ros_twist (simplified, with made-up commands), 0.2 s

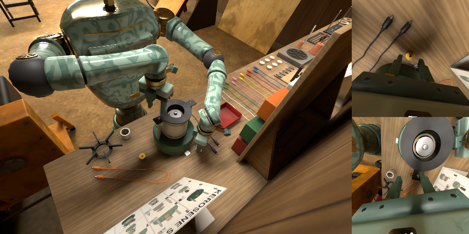R 399 -24 245, 0 -1 -100, 91 42 0, 46. L 555 102 51, 0 0 -100, 50 -87 0, 42. Base. Camera 782 -257 746, -47 41 -78, 60 80 6

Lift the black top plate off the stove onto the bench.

right_twist: {linear: {x: -0.069, y: 0.211, z: -0.042}, angular: {x: 0.00, y: -0.02, z: -1.21}}
right_gripper: {position: 0.046}
left_twist: {linear: {x: 0.000, y: 0.000, z: 0.000}, angular: {x: 0.00, y: 0.00, z: 0.00}}
left_gripper: {position: 0.042}
cmd_vel: {linear: {x: 0.000, y: 0.000}, angular: {z: 0.00}}
